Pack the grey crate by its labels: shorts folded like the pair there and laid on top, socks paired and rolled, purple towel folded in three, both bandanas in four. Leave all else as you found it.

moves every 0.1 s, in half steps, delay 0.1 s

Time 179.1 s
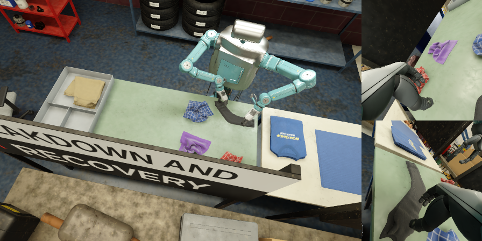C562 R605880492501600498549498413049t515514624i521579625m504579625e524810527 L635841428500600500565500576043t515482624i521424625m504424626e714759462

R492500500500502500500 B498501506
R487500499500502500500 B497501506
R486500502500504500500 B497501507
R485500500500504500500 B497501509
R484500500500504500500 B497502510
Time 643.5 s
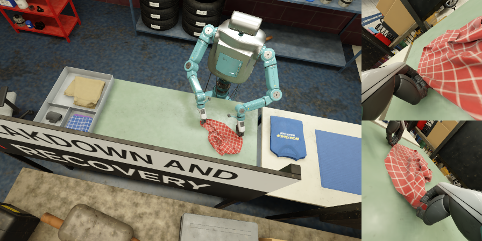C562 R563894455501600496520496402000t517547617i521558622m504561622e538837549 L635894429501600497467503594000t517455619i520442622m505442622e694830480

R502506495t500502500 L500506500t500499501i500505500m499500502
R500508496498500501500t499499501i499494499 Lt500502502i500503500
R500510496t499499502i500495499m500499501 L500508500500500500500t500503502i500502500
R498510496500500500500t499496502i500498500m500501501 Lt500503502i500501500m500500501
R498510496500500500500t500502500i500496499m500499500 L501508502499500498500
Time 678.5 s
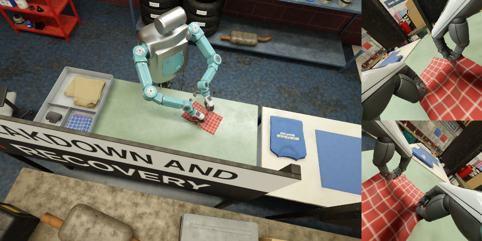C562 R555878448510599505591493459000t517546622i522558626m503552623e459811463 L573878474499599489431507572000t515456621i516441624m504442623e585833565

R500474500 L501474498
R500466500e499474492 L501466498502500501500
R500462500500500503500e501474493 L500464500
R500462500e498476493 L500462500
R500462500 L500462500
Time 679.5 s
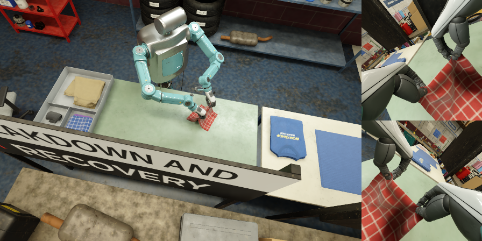C562 R555861448509600505591494459000t517546622i522558626m503552623e457801460 L573862474498600490430506572000t515456621i516441624m504442623e589826562

R500462500 L498462499502500501500
R500462500500498503500 L500464500
R500462500 L501462498
R502462501 L500464500e507476492
R500462500 L500462500502500501500
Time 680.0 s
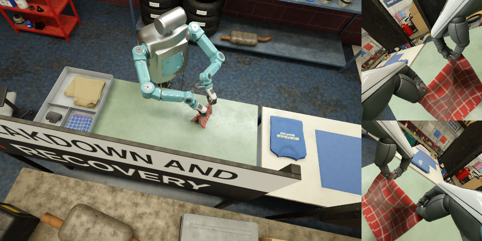C562 R555851448507600505591496460000t517546622i521558626m503552623e457796459 L573852473498600491431505572000t515456621i516441624m504442623e590822559

R500462500 L500462500
R500464500502500501500 L500462500
R501464498e501474498 L500464500502500501500
R500470500 L500470500
R502478501500500503500 L501478498
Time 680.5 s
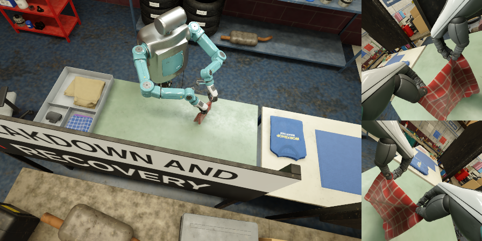C562 R555842448507600506591496460000t517546622i521558626m503552623e457791459 L573842473497600492431503572000t515456621i516441624m504442623e591816557

R500488500 L500488500
hold
hold
hold
hold
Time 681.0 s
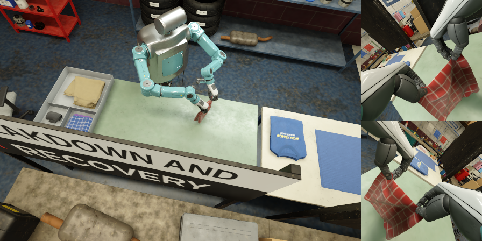C562 R555838448505600506591497460000t517546622i521558626m503552623e458789459 L573839473496600492431503572000t515456621i516441624m504442623e591815556

hold
hold
hold
hold
hold
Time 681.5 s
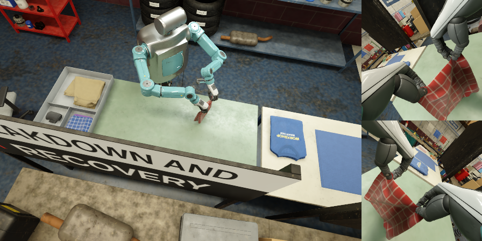C562 R555839448505600506591497460000t517546622i521558626m503552623e458789459 L573839473497600492431503572000t515456621i516441624m504442623e591815556

hold
hold
hold
hold
hold
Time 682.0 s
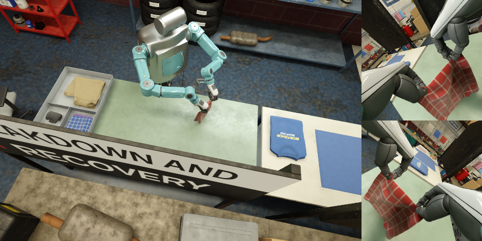C562 R555839448505600506591497460000t517546622i521558626m503552623e458789459 L573839473497600492431503572000t515456621i516441624m504442623e591815556

hold
R497494503500504500500 L499492502500502500500
R493486508500506500500 L497484503500506500500
R490476512500508500500 L496474507502508501500
R486468517500510500500 L495470509502510501500
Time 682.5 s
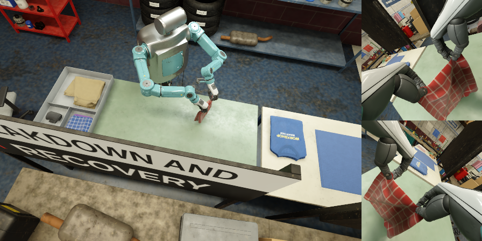C562 R555837449506600506591497458000t517546622i521558626m503552623e457788459 L573837474496600492432503573000t515456621i516441624m504442623e591814556

R484464518500512500500 L495466509500512500500
R483466517502512501500 L493466508500512500500
R486466517502512501500 L493466508502512501500
R486466517502512501500 L492466509502512501500
R484466518500512500500 L494466510502512501500
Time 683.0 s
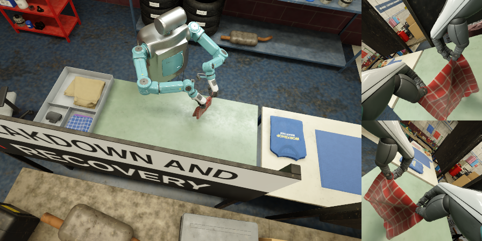C562 R551829453506600506586498449000t517546622i521558626m503552623e454783458 L571829476495600494440502580000t515456621i516441624m504442623e593811557

R484466518500512500500 L495464509502512501500
R483466517502512501500 L493464508502512501500
R484466518502512501500 L493466508502510501500e507478501
R484468518502512501500 L495466509500510500500
R484466518502512501500 L494466510500512500500
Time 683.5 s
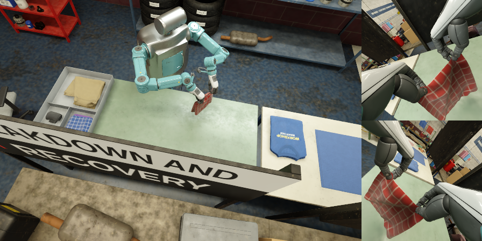C562 R546820458506600506580499439000t517546622i521558626m503552623e451778458 L569819478493600495449501586000t515456621i516441624m504442623e595806557

R484466518502512501500e495470503 L492466509502512501500
R486466517500510503500 L493468508502512501500
R487474512500508503500 L495474506500510500500
R491482511500506500500 L498480506500506500500
R496490505500504500500
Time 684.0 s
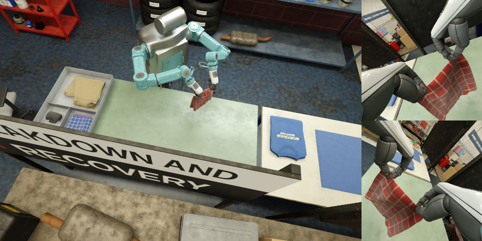C562 R542811462505600506573500432000t517546622i521558626m503552623e450771459 L568811481493600496458500591000t515456621i516441624m504443623e596802557

L500496500
R500500500
hold
hold
hold
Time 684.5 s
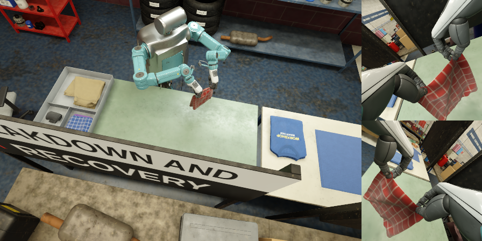C562 R542810463506600506572500431000t517547622i521558626m503552623e450770460 L568810481493600497459500591000t515456621i516441624m504443623e596801556

hold
hold
hold
hold
B498498497
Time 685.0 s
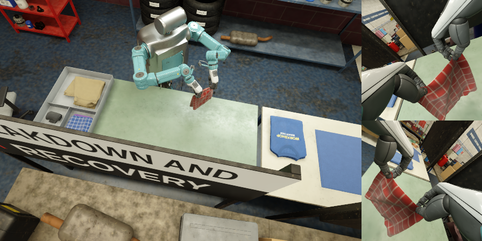C562 R542810463506600506572500431000t517547622i521558626m503552623e450770460 L568810481493600497459500591000t515456621i516441624m504443623e596801556

B493491490
B486480479
B479470468
Lm501508497 B473462459
B468457452
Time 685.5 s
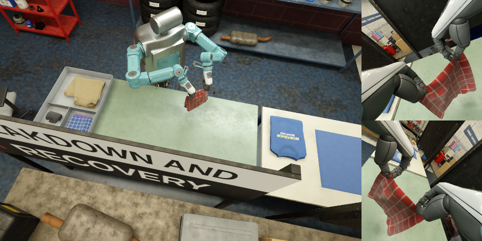C562 R526810460506600505568500426000t517547622i521558626m503552623e434770462 L553810476492600497464500593000t515456621i516441624m504443623e585801550

Lt504474487 B465453447
Lt504474486m500509496 B463450445
Li504522491 B462450445
B464453447
Lm501509496 B468457452
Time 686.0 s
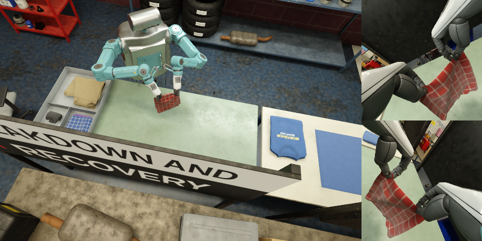C562 R468810455507600504552500414000t517547622i521558626m503552623e378770476 L497810466492600499484500599000t515455622i516441624m503443624e544801532

B472462459
Lt505473486 B478470467
Li504523490 B485479477
Lm501509496 B493489488
Lt504473485 B498495494
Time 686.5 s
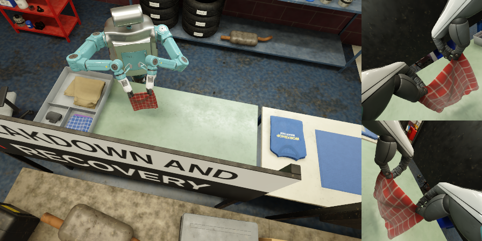C562 R425810460508600503539500408000t517547622i521558626m503552623e341770493 L456809466492600500498500600000t515455622i516441625m504443624e513801524

Lt503473485i501524489m501508496 B500490491
B498477481
Ri498473487 B496463470
Lt501472485 B495453461
B494445455
